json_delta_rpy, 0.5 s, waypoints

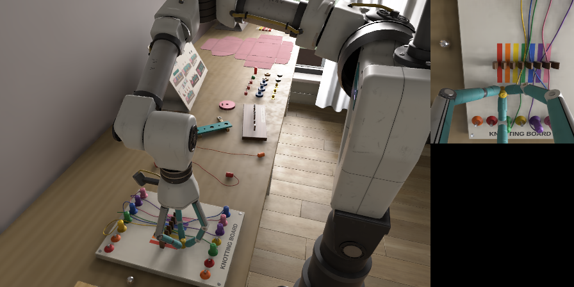R 341 102 40, 0 -1 -100, -43 -90 0, 8, tips 0 -10 198, 9 6 199, -9 5 199. Base. Camera 114 502 645, 28 -76 -59, -93 -36 1

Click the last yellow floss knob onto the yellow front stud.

{"arm": {"position": {"x": 3.7, "y": 5.2, "z": 76.2}, "grip": 0.04, "thumb": {"thumb_x": 0.0, "thumb_y": 13.9, "thumb_z": -4.9}, "index": {"index_x": -19.8, "index_y": -11.3, "index_z": -8.9}, "middle": {"middle_x": 20.0, "middle_y": -12.1, "middle_z": -9.0}}, "base": {"forward": 0.1, "left": 0.0, "turn_left": 0.0}}
